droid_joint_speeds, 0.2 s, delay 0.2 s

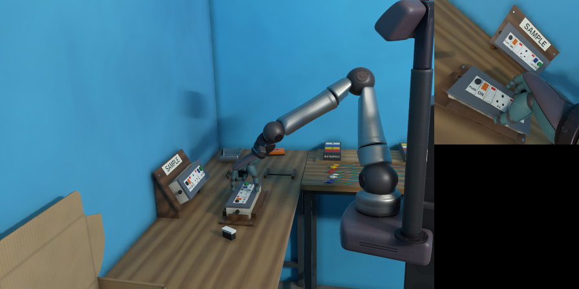R joints 59 33 82 115 -64 34 44, 511 77 878, -1 0 -100, 97 24 -1, 51, tips 15 2 126, 15 91 127, 7 44 73, -10 40 65, -21 40 59. Torso joints 527. Base. Camera -152 1365 1465, 49 -83 -28, -87 -49 -7

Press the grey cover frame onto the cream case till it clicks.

[0.99, 0.17, 1.18, 0.22, 0.24, 0.47, -0.14, 0.25, 0.000, 0.000, 0.000, 0.000, 0.000, 0.000, 0.000, 0.000, 0.000, 0.000, 0.000, 0.000, 0.000, 0.000, 0.000, 0.000, 0.000, 0.000, 0.00]
